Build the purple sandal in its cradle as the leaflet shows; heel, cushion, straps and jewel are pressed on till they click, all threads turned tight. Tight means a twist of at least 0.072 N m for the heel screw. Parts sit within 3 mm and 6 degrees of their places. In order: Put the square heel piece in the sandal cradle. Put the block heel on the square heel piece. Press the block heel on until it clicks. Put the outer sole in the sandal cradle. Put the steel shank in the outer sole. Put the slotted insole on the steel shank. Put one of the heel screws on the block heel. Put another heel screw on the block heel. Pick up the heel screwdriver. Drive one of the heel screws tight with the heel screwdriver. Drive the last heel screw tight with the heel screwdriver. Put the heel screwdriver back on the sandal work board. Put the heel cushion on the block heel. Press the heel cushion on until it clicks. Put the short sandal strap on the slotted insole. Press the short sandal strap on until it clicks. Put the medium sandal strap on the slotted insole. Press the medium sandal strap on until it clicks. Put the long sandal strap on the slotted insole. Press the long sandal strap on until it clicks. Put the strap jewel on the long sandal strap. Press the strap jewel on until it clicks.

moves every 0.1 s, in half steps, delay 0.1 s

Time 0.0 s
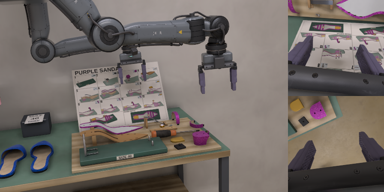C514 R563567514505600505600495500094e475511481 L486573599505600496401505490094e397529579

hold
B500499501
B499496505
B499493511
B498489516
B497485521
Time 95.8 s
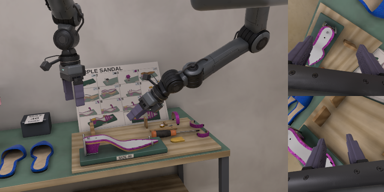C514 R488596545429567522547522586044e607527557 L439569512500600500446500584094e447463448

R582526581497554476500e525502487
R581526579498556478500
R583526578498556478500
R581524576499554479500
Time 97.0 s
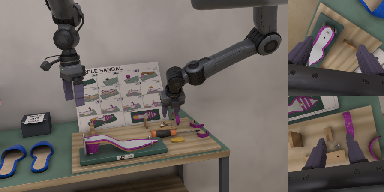C514 R524607579490585552598500519044e615530551 L439569512500600500446500584094e447463448

R500500500
hold
hold
hold
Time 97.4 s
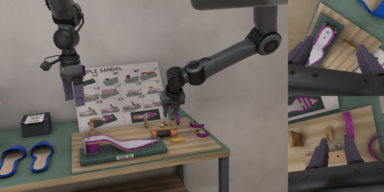C514 R524607579490585552598500519028e615529551 L439569512500600500446500584094e447463448

hold
R500504500
R500518500
R499534498500498500500
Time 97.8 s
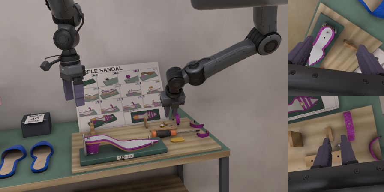C514 R524608579490585552598500520023e615529551 L439569512500600500446500584094e447463448

R499544498
R500542500500498500500e487512487
R499532498
R501522497
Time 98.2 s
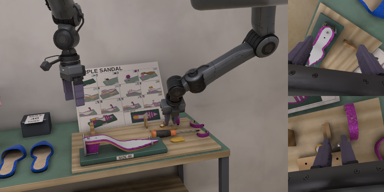C514 R524617579489585552598499521023e612531549 L439569512500600500446500584094e447463448

R499510503
hold
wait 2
R500504500500500500497
hold
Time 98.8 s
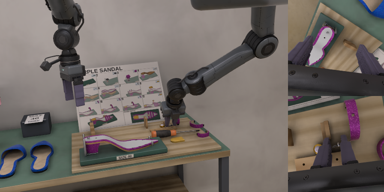C514 R524619579489585552598500521022e611532549 L439569512500600500446500584094e447463448

hold
R500504500500500500497
hold
R502504499500500500497
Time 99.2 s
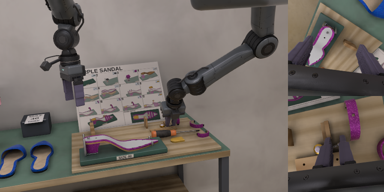C514 R524619579489585552598500521017e611532549 L439569512500600500446500584094e447463448

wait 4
R499474498500496500500
R491448494499490498500
R473450484496474498500
R452468469493452497500
